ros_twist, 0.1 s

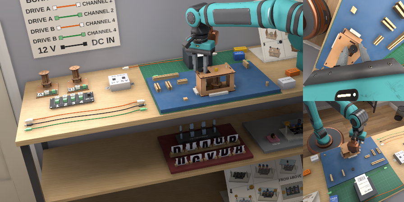R 502 458 122, 0 0 -100, 39 92 0, 33. Camera -995 382 808, 86 17 -48, 15 -99 -8

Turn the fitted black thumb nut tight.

twist: {linear: {x: 0.000, y: 0.000, z: 0.000}, angular: {x: 0.00, y: 0.00, z: 1.98}}
gripper: {position: 0.033}
